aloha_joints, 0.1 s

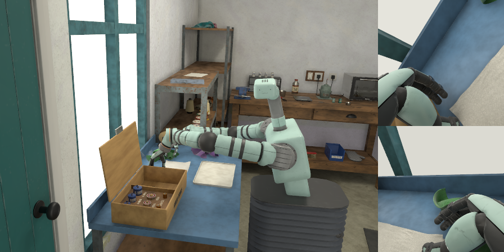R joints 63 55 -35 77 110 -51 46, 687 -183 47, -5 80 -60, 100 2 -6, 31, tips 13 17 105, 18 61 105, 3 62 106. L joints 114 31 -95 59 105 -78 75, 696 55 48, -17 14 -98, -98 2 17, 31, tips 13 -17 105, 18 -61 105, 3 -61 105. Torso joints 130. Base. Camera 291 1589 758, 16 -95 -28, -98 -17 3
[1.981, 0.539, -1.666, 1.025, 1.827, -1.361, 1.301, 0.39, 0.013, -0.017, 0.105, 0.018, -0.061, 0.105, 0.003, -0.061, 0.105, 1.092, 0.961, -0.606, 1.340, 1.927, -0.889, 0.809, 0.39, 0.013, 0.017, 0.105, 0.018, 0.061, 0.105, 0.003, 0.062, 0.106, 0.130, 0.000, 0.000, 0.000]

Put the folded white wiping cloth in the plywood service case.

[1.991, 0.602, -1.624, 1.111, 1.811, -1.321, 1.218, 0.41, 0.013, -0.016, 0.105, 0.018, -0.062, 0.105, 0.003, -0.062, 0.105, 1.135, 1.019, -0.616, 1.381, 1.930, -0.965, 0.826, 0.42, 0.013, 0.016, 0.105, 0.018, 0.063, 0.105, 0.003, 0.062, 0.106, 0.130, 0.000, 0.000, 0.000]
